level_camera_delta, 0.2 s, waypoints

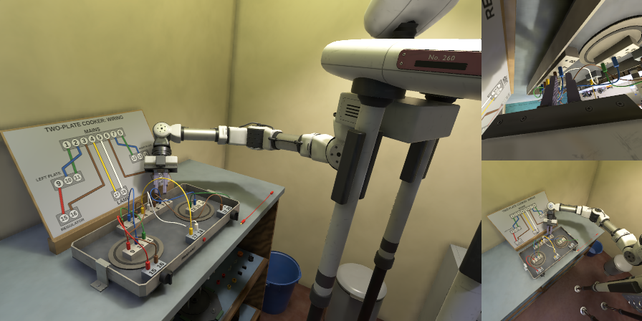R -236 451 845, 15 72 -68, 98 -1 20, 16. Base. Camera 539, 3 35 94, 100 -9 0

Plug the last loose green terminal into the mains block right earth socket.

R515470510510507496503 B500500500
